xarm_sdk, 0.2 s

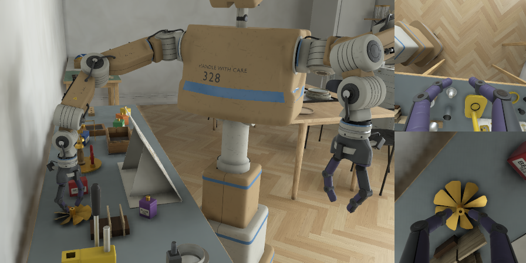R 438 -402 43, -1 0 -100, -100 1 1, 30, tips 0 -24 146, 0 23 147. L 444 406 287, 0 0 -100, 61 79 0, 32, tips 0 25 146, 0 -24 147. Base. Camera 1196 418 653, -86 -41 -31, -44 90 3
right.set_servo_cartesian([437.9, -402.3, 43.1, 179.7, 0.0, -90.7])
right.set_gripper_position(204)
right.move_thumb(0.0, -23.6, 146.4)
right.move_index(0.0, 23.3, 146.8)
left.set_servo_cartesian([444.3, 405.5, 286.6, 180.0, 0.1, 142.6])
left.set_gripper_position(213)
left.move_thumb(0.0, 24.7, 146.1)
left.move_index(0.0, -23.6, 146.7)
base.move(0.0, 0.0, 0.0)

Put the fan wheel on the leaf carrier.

right.set_servo_cartesian([437.9, -401.8, 29.3, 180.1, -0.1, -90.7])
right.set_gripper_position(205)
right.move_thumb(0.0, -23.7, 146.5)
right.move_index(0.0, 23.8, 146.8)
left.set_servo_cartesian([444.1, 405.5, 286.7, 179.9, 0.1, 142.6])
left.set_gripper_position(216)
left.move_thumb(0.0, 25.0, 146.0)
left.move_index(0.0, -23.7, 146.7)
base.move(0.1, 0.1, 0.0)
